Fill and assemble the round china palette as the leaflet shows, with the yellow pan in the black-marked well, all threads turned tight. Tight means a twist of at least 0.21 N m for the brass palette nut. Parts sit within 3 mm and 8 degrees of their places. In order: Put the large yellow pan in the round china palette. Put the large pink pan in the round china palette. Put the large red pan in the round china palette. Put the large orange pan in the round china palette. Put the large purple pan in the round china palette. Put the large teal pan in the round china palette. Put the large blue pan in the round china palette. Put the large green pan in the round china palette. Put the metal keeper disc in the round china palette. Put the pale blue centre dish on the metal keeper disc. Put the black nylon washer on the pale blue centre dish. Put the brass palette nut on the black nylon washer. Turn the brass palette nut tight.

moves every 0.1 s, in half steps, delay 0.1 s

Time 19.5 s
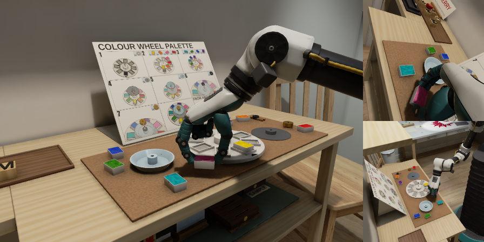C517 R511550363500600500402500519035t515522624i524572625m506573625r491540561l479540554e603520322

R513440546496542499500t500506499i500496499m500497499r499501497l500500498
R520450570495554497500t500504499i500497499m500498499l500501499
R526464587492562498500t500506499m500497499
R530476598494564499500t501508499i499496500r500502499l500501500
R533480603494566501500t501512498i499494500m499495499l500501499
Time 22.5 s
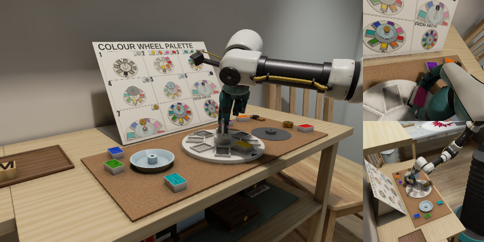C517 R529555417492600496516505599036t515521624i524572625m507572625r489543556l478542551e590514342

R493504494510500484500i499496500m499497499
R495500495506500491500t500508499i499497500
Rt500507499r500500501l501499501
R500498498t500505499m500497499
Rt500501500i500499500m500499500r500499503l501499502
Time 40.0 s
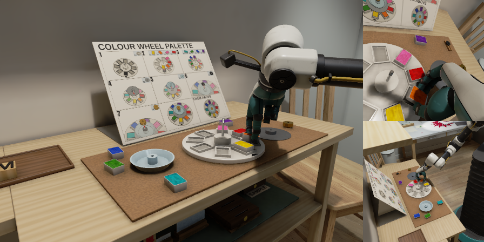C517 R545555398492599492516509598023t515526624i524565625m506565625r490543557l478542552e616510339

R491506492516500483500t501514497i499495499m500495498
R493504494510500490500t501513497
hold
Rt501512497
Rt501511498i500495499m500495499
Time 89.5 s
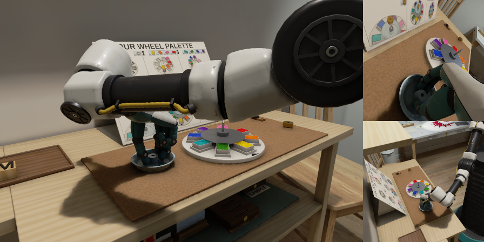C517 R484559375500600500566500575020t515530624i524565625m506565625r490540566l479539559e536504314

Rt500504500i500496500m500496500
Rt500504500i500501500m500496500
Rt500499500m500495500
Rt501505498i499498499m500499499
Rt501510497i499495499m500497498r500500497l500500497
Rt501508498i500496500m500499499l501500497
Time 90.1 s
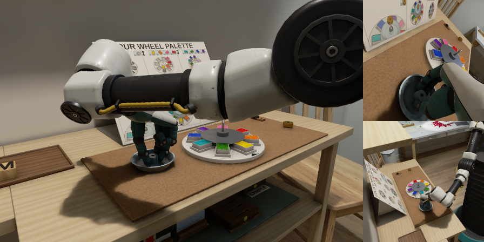C517 R484559375500600500566500575016t515533624i523564625m506562625r490540566l479539559e536504314

Rm500498499r500500497
Rt500508498i500496499m500497499r500500497l501501498
R502492500t501509497i499495498m500496498l500500498
R504468501r500500497l500500498
R511440504500498500500t501510497m500495498r500500497l500500498
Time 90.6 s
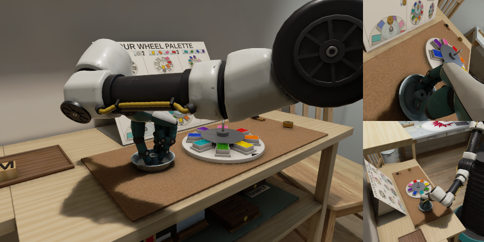C517 R484558375500600500566500575014t515534624i524564625m506562625r490540561l479540555e536504314

R539426520500492500500i499495499l500501498
R568430537500488500500r500501497l500501498
R588444549500486500500t501512497i499494499l500501498
R593454554500484500500t501513496i499493498m499494498
R597458555500484500500i499492498r500501499l500501499
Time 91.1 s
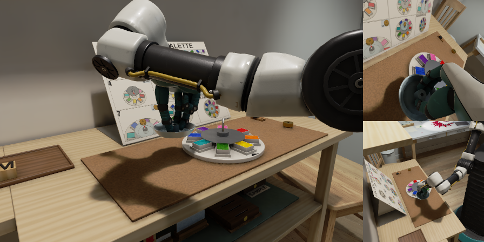C517 R498543384500600500559500581014t515534624i524564625m507562625r490541557l478541552e545510317

R595460555500484500500t501513496
R593462552500484498500r499502499
R589468552502486498500
R567494539502488500500
R543518521500490500500
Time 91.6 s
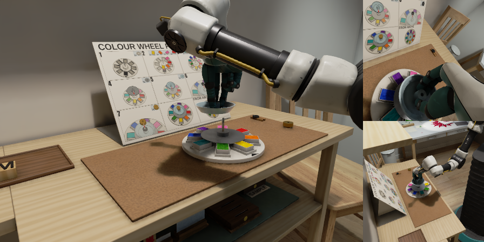C517 R522535398500600500547500588013t515534624i524563625m506561625r490543556l478542551e568516330

R519518508
R504504501
hold
hold
R499502494504500501500
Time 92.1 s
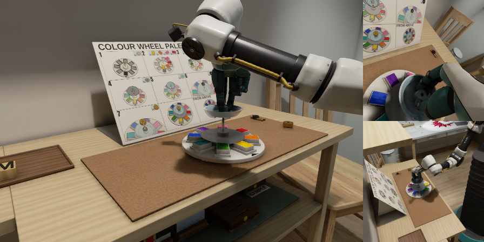C517 R525538400500600500544500590013t515534624i524563625m506561625r490543556l478542551e576517333

R500506490508500502500
R500510490
R500510492504500501500
R499512496
R500512498
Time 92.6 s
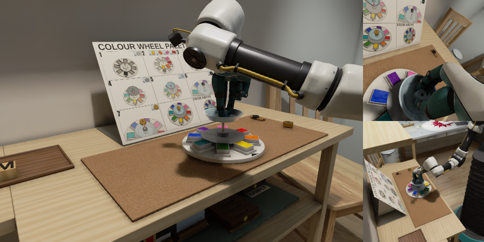C517 R525541399499600504544497590013t515534624i524563625m506561625r490543556l478542551e576518330

R500512500
R500512498
hold
hold
R500496498
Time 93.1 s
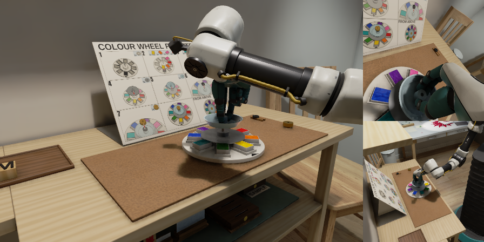C517 R525544399499600504544497590013t515534624i524563625m506561625r490543556l478542551e577519329

hold
R500498498
R500508498
R500520498
R500522498
R500516498
R498506498i498491497
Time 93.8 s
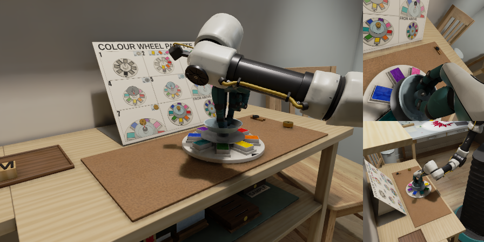C517 R526548399499600504544497590013t515534624i524563625m506561625r490543556l478542551e578519328

hold
hold
R500498498t501506498i500496499m500497499
Rt500501500i501500500m500501500
Rt500498500i500502500m500502500
Rt500496500i500504500m500504500
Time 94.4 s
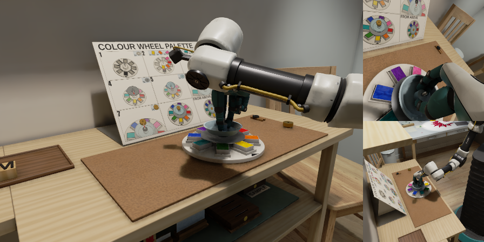C517 R525549399499600504544497590016t515532624i524565626m506562625r490543556l478542551e578519327

Rt500490500i500509500m500510500r500499502l500499501
Rt500489500m500508500r501497503l500500503
Rt501489500i500503500r500498506l500499503
Rt501492500r500499504l501498506
R500484498r500500503
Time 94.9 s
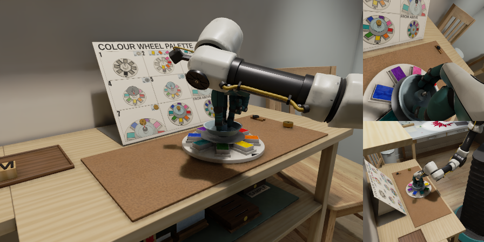C517 R525549399499600504544497590036t515521624i524572626m506571625r490540561l478541554e578519327

R500460498r500500502l500500503
R498442498t500502500r500500502l500500502
R500438498t500504500r500500502
R500454498t500504500r500500502
R500474498r500500502
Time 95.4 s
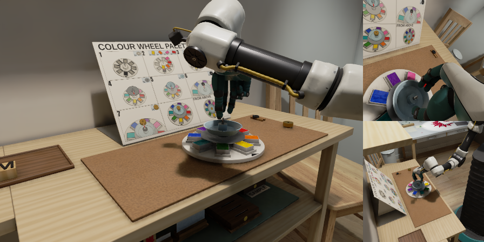C517 R526538399499600504544497590037t516520624i524571625m506571625r490540564l478539559e577518330

hold
hold
hold
B499498500
B496493500
B491486500
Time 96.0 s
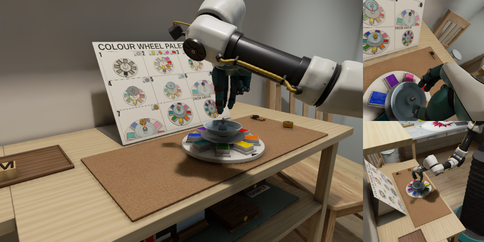C517 R526537399499600504544497590035t516522624i524571625m506571625r490540566l478539559e577518331

B487479500
B483472500
B480467500
B479465500
B478464500
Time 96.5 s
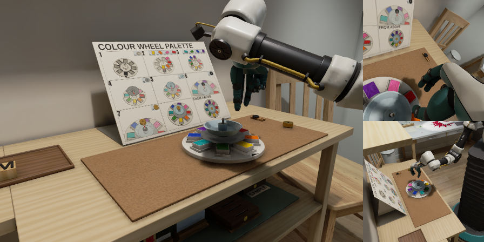C517 R539537408499600504544497590035t516522624i524571625m506571625r490540566l478539559e588518338

B479465500
B480466500
B482470500
B486477500
B490484500
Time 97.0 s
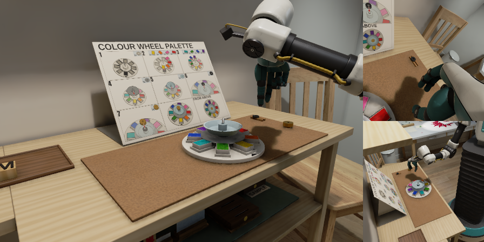C517 R557537419498600504544497590035t516522624i524571625m506571625r490540566l478539559e607518350

B495492500
hold
hold
hold
hold
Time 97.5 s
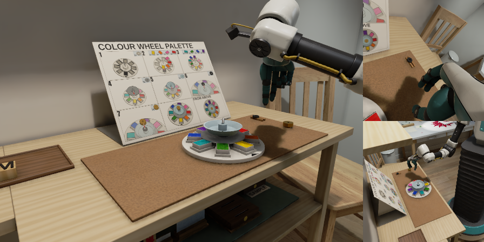C517 R558537420499600504544497590035t516522624i524571625m506571625r490540566l478539559e609518351

hold
hold
hold
hold
R502504521500506500500i500499500
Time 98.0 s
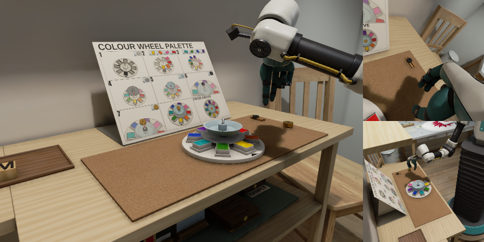C517 R559537420499600504544497590035t516522624i524571625m506571625r490540566l478539559e609518352

R504514548498512500500t500506499i499496499m500498499r500500499
R507524571498518500500t499500500i500499500m501500500r500500501
R509528584498522500500t500507499i500497500m500497500r500500499l501500499
R510530590498524500500t500499501i500501501m500500501r500500501l501500500
R510528590498526500500i500501500
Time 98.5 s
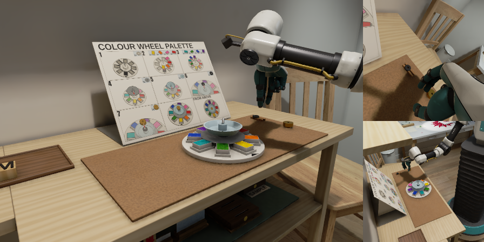C517 R560543436500600502556499583028t515526624i524568625m506570625r490540566l479539559e607513361

R510528588500524500500
R509526584500522500500t500499500
R507522571500520500500
R505514552500516500500
R502506527
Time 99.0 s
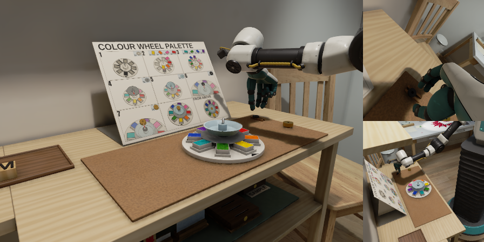C517 R562551457500600500572500570032t515524625i524570625m506570625r490540566l479539559e595501374

hold
hold
hold
R500496498
hold
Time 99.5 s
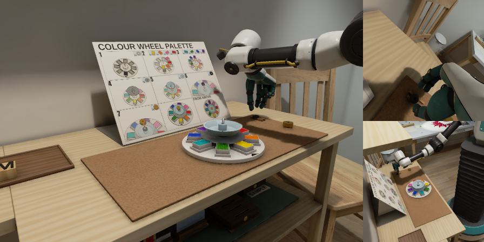C517 R563551459500600500573500568032t515524625i524570625m506570625r490540566l479539559e591498376

R502506498500496500500
R507524497500488500500
R509536498500484500500
R507532497500488502500
R503520497
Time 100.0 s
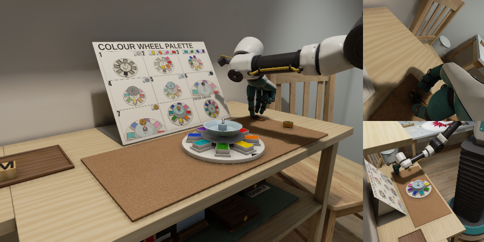C517 R564557460500600500567500574032t515524625i524570625m506570625r490540566l479539559e593499375

R501508496
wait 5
R502494498
hold
hold
hold
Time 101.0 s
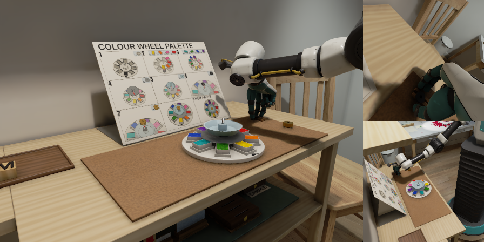C517 R564559460500600500567501575032t515524625i524570625m506570625r490540566l479539559e593500375

Rt500506500i500495500m500495500
hold
Rt500505500i500495500m500495500
Rt500505500i500495500m500495500
Rt500504500i500499500m500495500
Rt500505500i500501500m500495500
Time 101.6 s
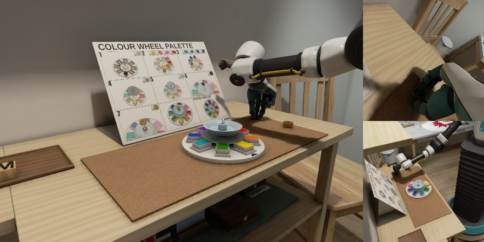C517 R564559460500600500567500575017t515531625i524565626m506562626r490540566l479539559e593500375

Rt500503500m500494500
Rt500503499i500496499m500498499r500500499
Rt500507497i499494498m500496497r500500497l500500498
Rt500508497i499494499
Rt500508498m500495498r500500497l500500497
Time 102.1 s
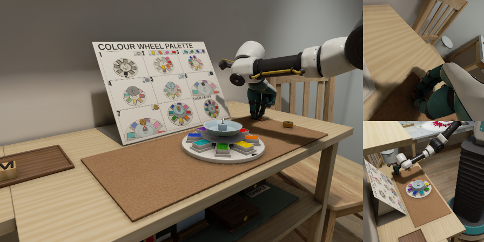C517 R564559460500600500567500575014t515533624i524564625m506561625r490540565l479539558e593500375

Rt500505499i500496500m500497499r500500497
Rr500500497l500500498
Rr500500497l500501498
R499486494500498500500t500506498r500501498l500501498
R496464489500494500500t501507498i499495498m500496498r500501498l500501498
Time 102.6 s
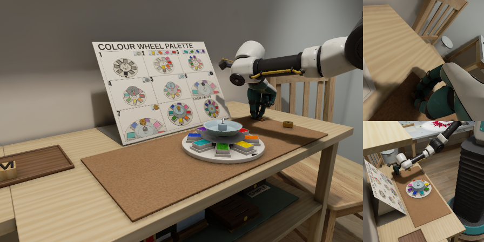C517 R564559460500600500567500575015t515533624i524564626m506561625r490540560l479540555e593500375

R485450472500482500500t501506498r500501498l500501498
R470448449502466500500t501505499i499497499m500497499r500501499
R457460425500454500500t501507498i499497499
R447468411500448500500t500508498i499496499m500497499r499501499
R442474406500444500500t501509498
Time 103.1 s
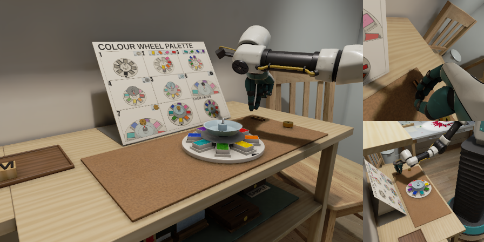C517 R556549448500600500545500589014t516533624i524564625m506561625r490541558l478541552e601507369

R442476406500444500500m500496499r500501498l500500499
R444476408500444500500
R442476408500444500500r500501499
R442476406500444500500
R444474406498444500500
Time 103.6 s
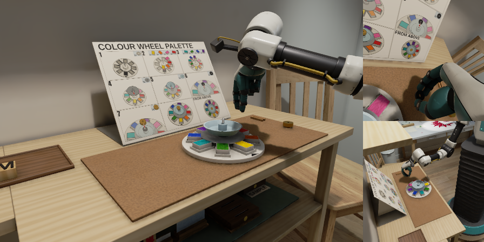C517 R541543425500600501496499600014t516533624i524564625m506560625r490543556l478541551e605516354

R444476406498444500500
R443478410500446500500
R450486420500452500500
R463500441500460500500
R479508465500474500500t500507498
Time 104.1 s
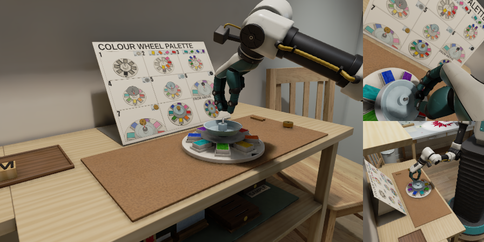C517 R527539402501600501449500586014t516533624i524564625m506560625r490543556l478541551e599520336

R491504484500488502500t500506498m500497499
Ri500496499r500500501l501500501
Rt500506498i500497499
hold
hold
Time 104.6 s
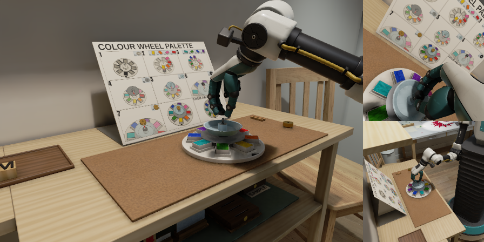C517 R526540400500600500445499583014t515533624i524564625m507561626r490543557l479541552e600520335

hold
R500498498
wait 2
R500498498
hold
R500498498
R502502498
R503508497502500500500
R503512497504500501500
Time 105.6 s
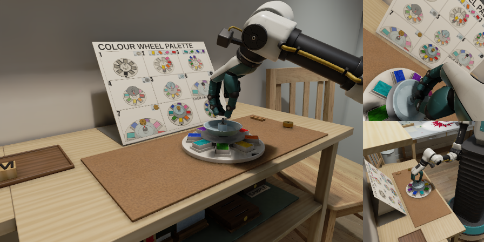C517 R526541400500600501445499583014t515533624i524564625m507561626r490543557l479541552e600520335

R503512497
R500512498t501506499r500499501l500499501
R500512498500500502500
R500512498
R500510498
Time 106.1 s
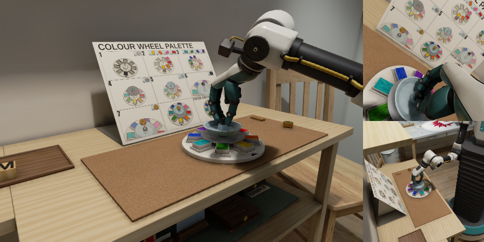C517 R526545400499600502445498583014t516533624i524564625m507560626r490542558l478541553e602521334

R500506498
hold
Rt501507497i499496499m499497498
Rt501506498i499497499
Rt501505499m500498499
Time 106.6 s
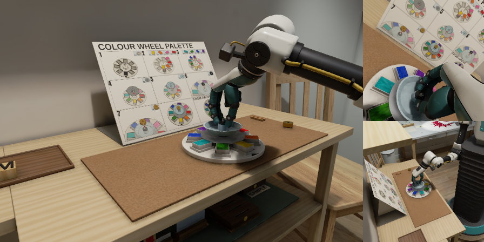C517 R526547400499600502445498583014t516533624i524563625m506560625r490542558l478540553e603521334

Rt500502500i500499500m501500500
Rt500499500i500501500m501502500
Rt500497500i500504500m500504500
Rt500495500i500505500m500505500
Rt500491500i500509500m500509501r500499503l500499502
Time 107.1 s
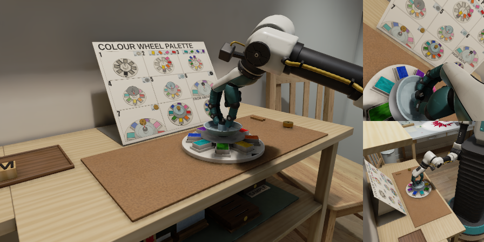C517 R526547400499600502445498583019t516530624i524566625m507563625r490542558l478540553e603521334

Rt499493500i500504500r500498503l501498503
Rt499496500i500501500m500504500r500498504l501498503
R499494496r500499503l501499502
R501482496l500500502
R502470498r500500502
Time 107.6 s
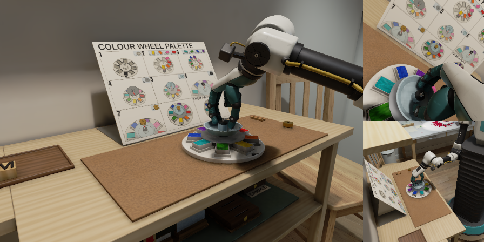C517 R526546400499600502445498583033t515523625i524571625m507570625r490539563l479538557e602521333

R509466506500492500500l500500501
R521470515500480500500r500500502l500500501
R542482525500464498500r500501501
R556494534500452498500r500501501l500501501
R565502542500442500500
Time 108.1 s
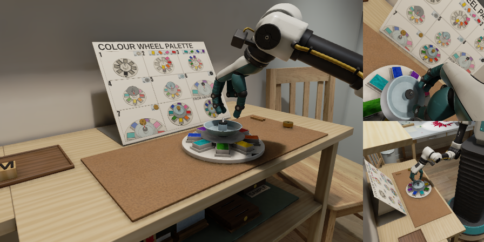C517 R531541403499600502434498575033t515523625i524571625m507570625r490540565l478538559e609521341

R569506543498438500500
R569508543498436500500
R569508543498434500500
R569508543498436500500
R569508543498438500500
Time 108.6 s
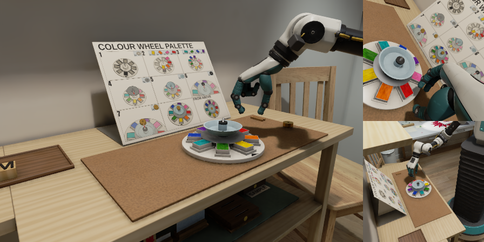C517 R548543414500600501404499529033t515523625i524571625m507570625r490540566l478539559e642505372

R570508546498438500500
R571508550500436500500
R569508549500436498500
R567508549499436494500
R566508547499436494500
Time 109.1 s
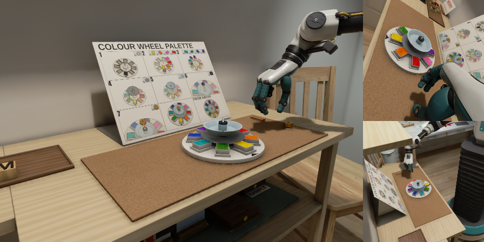C517 R568546427501600501405502468033t515523625i524571625m507570625r490540566l478539559e650481390

R565510542496436499500
R558516535496442501500
R544522524497452503500
R526520512500468502500
R512508501
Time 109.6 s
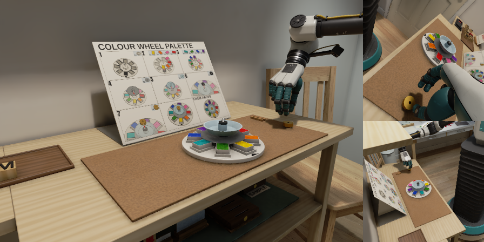C517 R582551437500600500431500427033t515523625i524571625m507570625r490540566l478539559e636486391

R503500497500496498500
hold
hold
R500500498t500499500i500501500m500501500
R499516496t500497500i500504500m500504500
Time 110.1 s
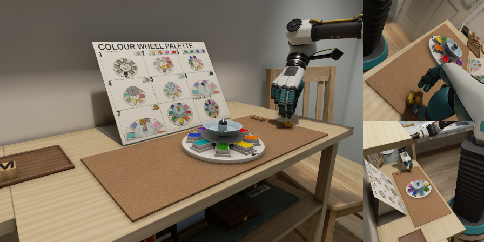C517 R582552437500600500434500425033t515523625i524571625m507570625r490540566l478539559e635486391

R499532494
R499538494
R500528498
R500514498t500499500
hold
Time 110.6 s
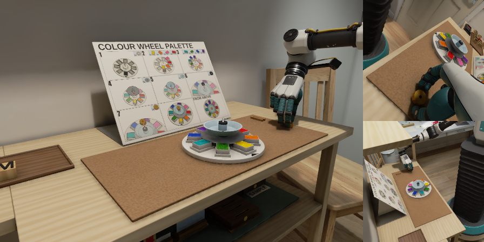C517 R582559437500600499434500425040t515520625i524575625m507574625r490540566l478539559e630489390

hold
R501496496
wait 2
Rt500506500i500495500m500495500
hold
Ri500495500m500495500
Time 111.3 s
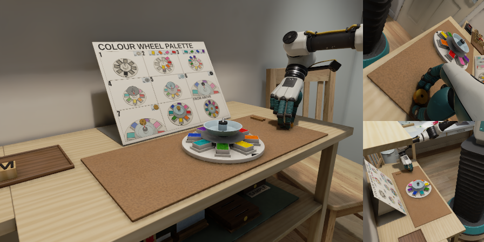C517 R582560437500600500434500425032t515524625i524571625m507571625r490540566l478539559e630490390

Rt500505500i500495500m500495500
Rt500504500i500495500m500495500
Rt500505500i500495500m500495500
Rt500501500i499500500m500499500
Rt501507498i499498499m499497499r500500499
Rt501512497i499495499m499495498r500500497l501500498
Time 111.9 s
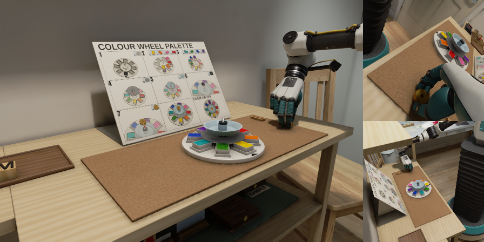C517 R582560437500600500434500425025t515526625i524566626m507566626r490540566l478539559e630490390

Rt501515495i499493498m500493497
Rt501514496m500493497r500500497l501501497
Rt501514496i499492498m500492497r500500497
R497482493r500500497l500500498
R492460490r500500497l500500498
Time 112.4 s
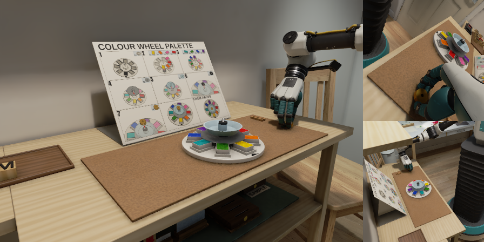C517 R582560437500600500434500425022t515529624i524566625m506566625r490540562l479540556e630490390

R474446480502496500500
R449448463500492500500r500501497l500501498
R425456447500490500500
R416466443500490500500t500514496l500501498
R414470443500488500500r499501498l500501498
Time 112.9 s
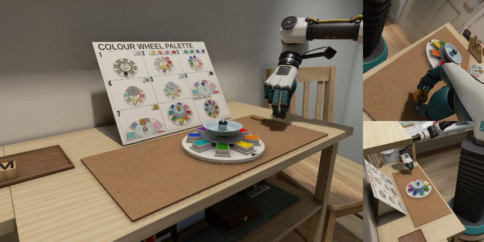C517 R573550431500600500437500422022t515528624i524565625m506565625r490541558l479541553e633489389

R412472441498488502500
R414472441498490502500
R416472443500490500500r500502499
R414472443502488500500
R414472441500488500500
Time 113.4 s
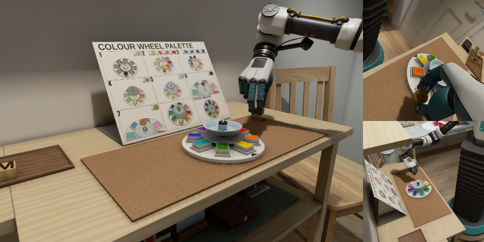C517 R550543416500600500445500416022t514528624i524565625m506566625r490542556l478542551e617498384

R416474441500490500500
R418474444500490500500
R429484450500490500500
R449496463500492500500
R470506477
